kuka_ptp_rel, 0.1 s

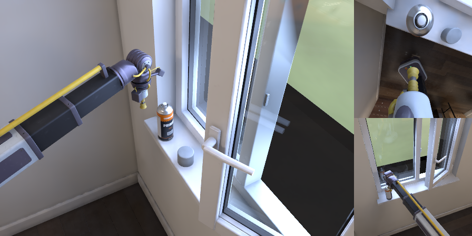R joints 28 98 120 144 0 -98 -15, 700 -346 209, 0 0 -100, -22 -98 0, 40. Torso joints 674. Camera -152 -732 1010, 70 21 -68, 29 -96 0

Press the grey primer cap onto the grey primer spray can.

PTP_REL {A1 1.36, A2 -0.98, A3 2.8, A4 2.7, A5 0.06, A6 1.06, A7 2.46}
